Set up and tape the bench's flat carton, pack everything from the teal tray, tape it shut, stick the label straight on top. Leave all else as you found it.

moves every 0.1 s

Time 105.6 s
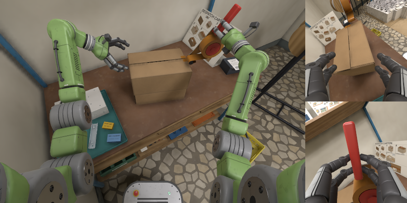C555 R581584410483500599581557513016t518483647i518515646m482520647r482488644e564618283 L465607388571565526502535406102t518559646i518441647m482441647r482559646e436598301 E500555

R555529515497500524500i503471486m503463479r503528485 L494498512483492502500t500499500i500501500m500501500r500499500
R550534515496500524500i503471486m503462479r503528485 L493502513483492502500t500497500i500503500m500503500r500498500
R543540515496500525500i503471485m503462478r503527485 L493507513483492501500t500495501i500505501m500505501r500494501
R534545514496501524500i503471485m503462478r503527485 L493511511484492501500t500491501i500512501m500512501r500487501
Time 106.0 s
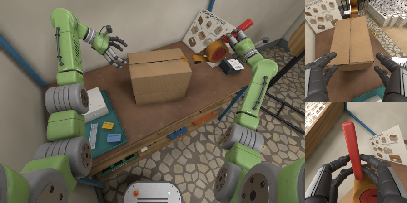C556 R601600417483500599557582510016t518483647i518515646m482521647r482489644e574616288 L463610394568571516512511401094t518555647i518445647m482445647r482555647e435588310 E500555

R522542511497501520500i503471485m503462478r503527485 L493512508487493501500t500500501i500502500m500502500r500497500
R510532507498500514500i503471486m503461479r503526486 L495510505491495502500t500495500i500510500m500510500r500490500
R502517502499500508500i503471485m503461478r503526486e503502506 L496506502t500503499i500495499m500495499r500506499
R499504499i503471485m503461478r503526486e502502504 L498501499499499500500r500506500
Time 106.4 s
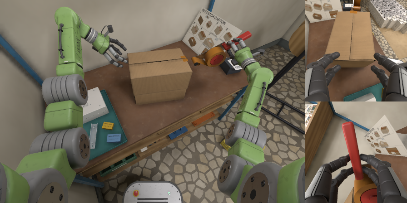C556 R606611420483499599543590508016t517483647i518515646m482521647r482489644e577616291 L461614396566574512517500402083t518551647i518452647m482452647r482548647e435583314 E500555

Ri503471485m503461478r503526486e500500503
Ri503471485m503461478r503526486 Lt500502500r500503500
R498498499499500501500i503471485m503461478r503526486 Li500499500
Ri503471485m503461478r503526486 L500500498
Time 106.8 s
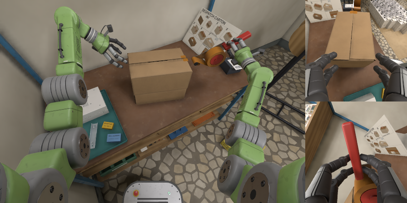C556 R606611420483500599542590507016t517483647i518515646m482521647r482489644e577616291 L461613396566574512518500402094t518555647i518445647m482445646r482555647e435582314 E500555

Rt500526488i503471485m503461478r503526486 L499500498
Ri503471485m503461478r503526486
Ri503471486m503461478r503526487
Ri503471486m503461478r503526487 L499499498
Ri503471485m503461477r503526486
Ri503471485m503461478r503526486 L499499498
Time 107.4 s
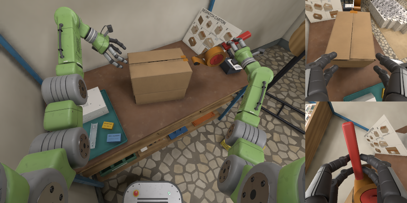C556 R606611420483500599542590507016t518483647i518515646m482521647r482489644e577616291 L461613396566574512518500402095t518555647i518445647m482445646r482555647e435582314 E500555

Ri503471485m503461478r503526486 B503499499
Ri503471485m503461478r503526486 B511498498
Ri503471485m503461478r503526486 B518496496
Ri503471485m503461478r503526486 B518496496
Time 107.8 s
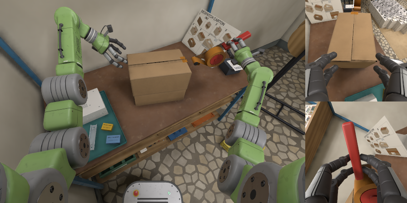C555 R606610421483500599542590507016t518483647i518515646m482521647r482489644e578616293 L461613397566574512518500402095t518555647i518445647m482445646r482555647e435582316 E500555

Ri503471485m503461478r503526486 B511497498
Ri503471485m503461477r503526486
R498492492501500501500i503471485m503461477r503526486
Ri503471485m503460477r503526486
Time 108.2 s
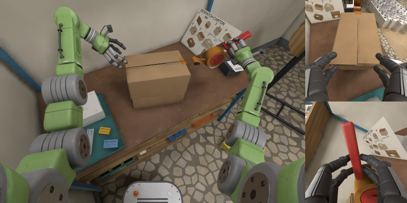C556 R605612419483501599542591507016t518483647i518515646m482521647r482489644e577616289 L461614395566574512518499402094t518555647i518445647m482445646r482555647e434583312 E500555

R498495495i503471485m503461477r503526486
Ri504471485m503461477r503526486
Ri504471485m503461477r503526486
Ri504471485m503461478r503526486
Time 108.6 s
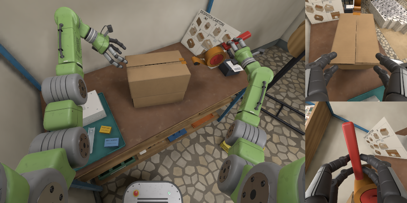C555 R606611421483500599542591507016t518483647i518515646m482521647r482489644e578616292 L461613397566574512518500402094t518555647i518445647m482445646r482555647e435582315 E500555

Ri504471485m503461477r503525486
Ri504471485m503460477r503525486
Ri504471485m503461477r503525486
R498500498i504471485m503461477r503525486 L499501497
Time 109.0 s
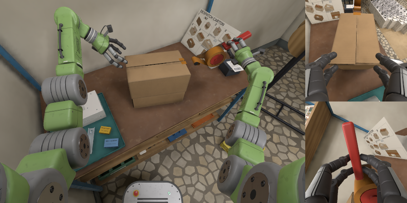C556 R606611420483500599542591507016t518483647i518515646m482521647r482489644e577616291 L461613396566574512518500402094t518555647i518445647m482445646r482555647e435583314 E500555

R499508500i504471485m503460477r504525486e501507503 L500509499e500507503
R499516500t499526488i504471486m503461478r504525487e501516503 L500517499e500516503
R500519499i504471485m503461478r504525487e501521502 L500521499e500521502
R499514499i504471485m503460478r504525487e501517502 L499516498e500517502
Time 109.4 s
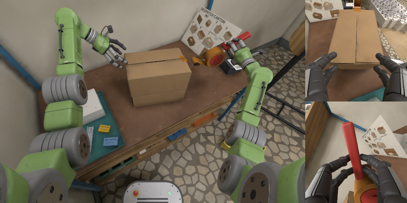C556 R606612420483501599542591507016t517483647i518515646m482521647r482489644e577616291 L461614396566574512518499402094t518555647i518445647m482445646r482555647e435583314 E500555

R499507498i504471485m503460477r504525486e500510502 L499508497e500509502
Ri504471485m503460477r504525486
Ri504471486m503460478r504525487
Ri504471486m503460478r504525487
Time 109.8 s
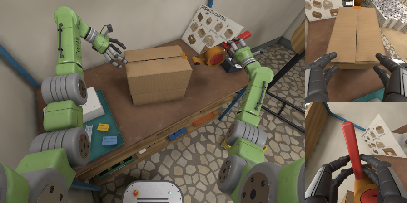C556 R606611420483500599542591507016t517483647i518515646m482521647r482489644e577616291 L461613396566574512518500402094t518555647i518445647m482445646r482555647e435582314 E500555

Ri504471485m503460477r504525486
Ri504471485m503460478r504525487 L499500499t500498500i500501500m500502500
R496501498i504471485m503460478r504525487 L500508499t500496500i500504500m500504500r500497500
R491504497i504471485m503460477r504525487 L502518498t500499500i500501500m500501500r500500499
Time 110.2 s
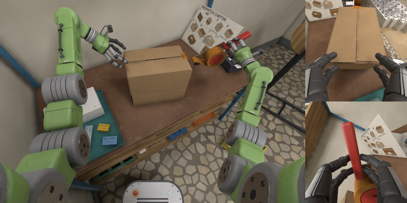C556 R605611420483500599542591507016t517483647i518515646m482521647r482489644e577616291 L461614397566574512518500402092t518553647i518446647m482447646r482554647e435583314 E500555

R487506496i504471485m503460477r504525486 L503524498500501500500t500499500i500502500m500502500r500499500
R486506497i504471485m503460477r503525487 L504523499t500492500i500513500m500514500r500487500
R486506497i504471485m503460477r503525487 L504519499t500498500i500502500m500502500r500497500
R486507497i504471485m503460477r503525487 L505515499m500498500
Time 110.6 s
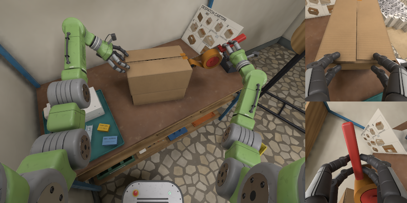C556 R600615420483500599542591507016t517483647i518515646m482521647r482489644e574619289 L463623397566574511517500401078t518548647i518454646m482455646r482547647e436588314 E500555

R487505497500499503500i504471485m503460477r503525487 L504511498m500493500
R487503497499499506500i504471485m503460477r503525487 Li500495500m500494500
R488501499499500508500i504471485m503460477r503525487 L503509499m500495501
R489500499499500508500i504471485m503460477r503525487 Li500497501r500501500
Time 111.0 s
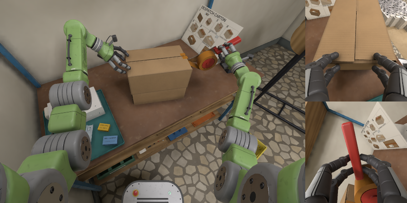C555 R595616420483500599537593506016t517483647i518515646m482522647r482490644e572621289 L463624398566574513518502402084t519550647i518450646m482451646r482550646e436589315 E500555

R492497500499500506500i504471486m503459477r503523488 Lm500495501
R495493500i504472486m503457477r503521489 Lt500502500
R496486500i503472485m503457476r503520489
R497480499i503472485m503456476r503520489 Lm500495500
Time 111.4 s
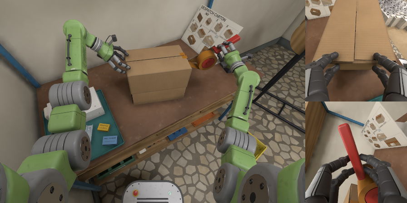C555 R594614419483500599534594506016t516482647i518514646m482525647r482492643e571621288 L463624398566574514518502402085t519550647i518449646m482449647r482551646e436589315 E500555

R497477500i503472485m503456476r503520489 Lt499503500
R498477500i503472485m503456476r503519490
R497483500i503472485m503456476r503519490
Rt502527487i503472485m503456476r503519490
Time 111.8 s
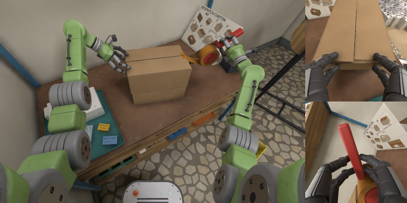C555 R594606419483500599535594506016t516482647i518514646m482525647r482492643e571618289 L463624398566574514518502402086t518550647i518448646m482449646r482551646e436589315 E500555

R497498500i503472485m503456476r503519490
Ri503472485m503456476r503519490 Lt500504500
R498498500i503472485m503456476r503519490 Li500499501
R498492500i503472485m503456476r503519490
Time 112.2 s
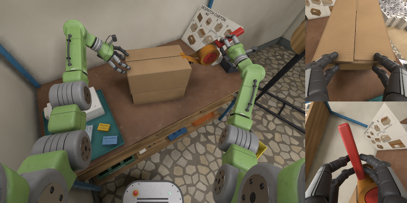C555 R594605419483500599535594506016t516482647i518515646m482524647r482492643e571618289 L463624398566574514518502402088t519552647i518448647m482449646r482551646e436589315 E500555

R497484500i503472485m503456476r503519490
R495478499500500501500i503472485m502456476r503519490 Lt499502500m500496501
R492476499501499497500i503472485m502456476r503519491 Li500500501
R490475499501499493500i503472485m502456476r503519491
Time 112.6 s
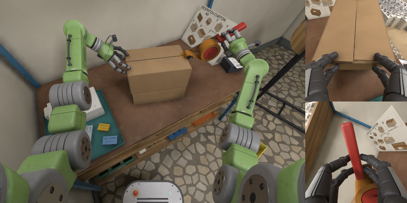C555 R592597419482500598539592507016t517483647i518515646m482521647r482489644e571616289 L463624398566574514518502402088t518552647i518448647m482448647r482551646e436589315 E500555

R490474499502500490500i503470485m502458477r503522489
R493481499501500492500i503471485m502460477r503524488 Lt499501500i500501500m500497500
R497491499i503471485m502460477r503524488 Li500499500m500496500
Ri503471485m502460477r503524488 Lt500496500i500505500m500504500r500494500
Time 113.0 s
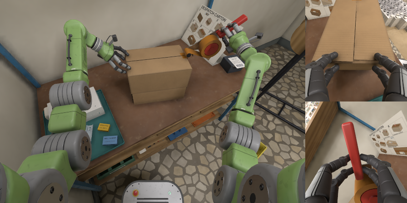C555 R590591419482501598548587508016t518483647i518515646m482522647r482489644e570614290 L463624398566574514518502402089t518552647i518447647m482448647r482551646e436589315 E500555

Ri503471485m502460477r503524488 Lt500492500i500511500m500511500r500489500
Ri503471485m502460477r503524488
Ri503471485m502460477r503524488 Lt500494500i500508500m500508500r500496500
R500499500i503471485m502460477r503524488 Lt500498500i500503500m500502500r500502500
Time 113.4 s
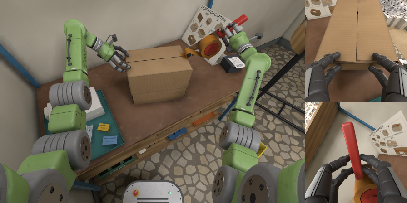C555 R590591419482501598548587508016t518483647i518515646m482522647r482489644e570614289 L463624398566574514518502402078t519547646i518454646m482454646r482541646e436589315 E500555

R500499501i503471485m502460477r503524488 Lt499500500i500500501m500500501r500505500
Ri503471485m502460477r503524488 Lt499501501i500499501m500498501r500506501
R499500501i503471485m502460477r503524488 Lt499502500i500498501r500505500
Ri503471485m502460477r503524488 Lm500497500
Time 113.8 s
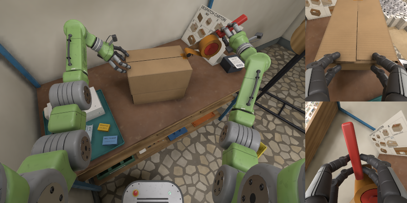C555 R590591419482500598548587508016t518483647i518515646m482522647r482489644e570614290 L463624398566574514518502402078t519547647i518453646m482454646r482547647e436589315 E500555

Ri503471485m502460477r503524488 Lr500502500
R499497500501501499500i503471485m502460477r503524488 Lt500503500i500497500r500502500
R493490498502501493500i503471485m502460477r503524487
R486481496503500486500i503471485m503460477r503524488 Lm500497501
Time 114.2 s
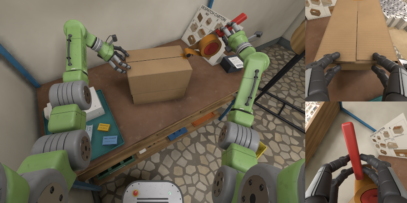C555 R588589419483500599554584509016t518483647i518515646m482522647r482490644e570614290 L463624398566574513518502402079t519548646i518453646m482453646r482549647e436589315 E500555

R482476495503500482500i503471485m503460477r503524488 L503509497498501501500m500497501
R480476496503500481500i503471485m503460477r503524488
R477479496504500481500i503470484m503460477r503524487
R473480495504500481500i503471484m503460477r503524487
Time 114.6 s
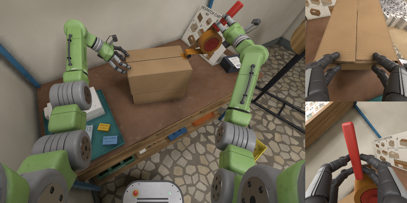C555 R581581417483500599572568513016t518483647i518515646m482521647r482489644e567613289 L463624398566574513518502402079t519547646i518452646m482453646r482549647e436589315 E500555

R472482495503500481500i503471485m503460477r503524487
R472483495503500482500i503470485m503460477r503524487
R476491496503500483500i503470485m503460478r503524487
R480499497503500485500i503470485m503460478r503525487
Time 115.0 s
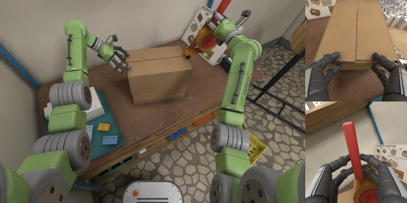C555 R570575415484500599588546515016t518483647i518515646m482521646r482489644e562613289 L463624398566574514518502402079t519547646i518452646m482453646r482549647e436589315 E500555

R484501497502499490500i503471485m503461478r503525487
R485505498501499495500t499526487i503470485m503462478r503526487
R480506498i503470485m503462478r503526486
R473506497499500499500i503470485m503462478r503526486
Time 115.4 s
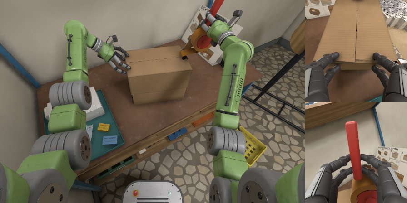C555 R563575414483499599592537516016t518484647i518515646m482519646r482487645e559615288 L463625398566574513518501402081t519548646i518451646m482451646r482549647e436589316 E500555

R467502495500500497500i503470484m503463479r503527486
R465500494500500496500i503470484m503464479r503528485
R469500495500500496500i503470484m503464479r503529485
R476500497i503470485m503465480r503528486
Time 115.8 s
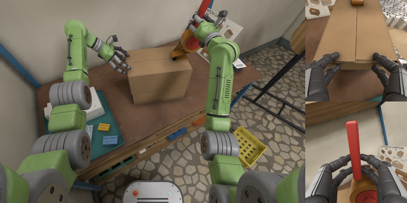C555 R548575412483500599593533516016t518484647i518515646m482518646r482486645e553616285 L464624398566574513518501402081t519548646i518451646m482452646r482549647e437589315 E500555

R487501498501500497500i503470485m503465480r503529486
Ri503470485m503464480r503529485
Ri503469484m503465480r503529485
Ri503469484m503465480r503529485
R500501501i503469484m503465480r503529485
